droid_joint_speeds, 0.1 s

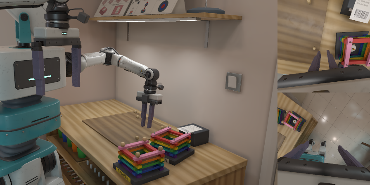R joints 137 31 -100 101 -47 98 -110, 356 -110 405, 0 0 -100, 0 -100 0, 128. L joints 49 95 -62 103 -82 77 91, 336 493 102, -1 -13 -99, 99 -11 0, 27. Torso joints 385. Base. Camera 925 -667 572, -47 85 -23, 87 49 3

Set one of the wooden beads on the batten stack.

[0.00, 0.00, 0.00, 0.00, 0.00, 0.00, 0.00, 0.00, -0.30, 0.34, -0.36, 0.57, -0.53, -0.68, 0.58, 0.79, 0.000, 0.000, 0.000, 0.00]
